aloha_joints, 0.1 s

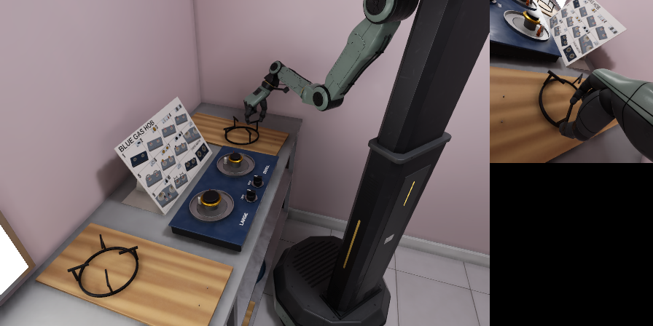R joints 2 20 75 39 -92 -85, 585 113 86, -1 4 -100, 9 100 4, 31, tips 19 22 148, 19 89 150, 8 54 76, -13 52 68. Torso joints 776. Base. Camera -555 878 865, 67 -42 -61, -52 -85 1
[0.038, 0.342, 1.311, 0.683, -1.611, -1.476, 0.26, 0.019, 0.022, 0.148, 0.019, 0.089, 0.150, 0.008, 0.054, 0.076, -0.013, 0.052, 0.068, 0.776, 0.000, 0.000, 0.000]

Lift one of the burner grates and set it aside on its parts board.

[0.039, 0.339, 1.306, 0.688, -1.601, -1.484, 0.13, 0.021, 0.054, 0.140, 0.024, 0.056, 0.141, 0.008, 0.054, 0.075, -0.013, 0.052, 0.068, 0.776, 0.000, 0.000, 0.000]
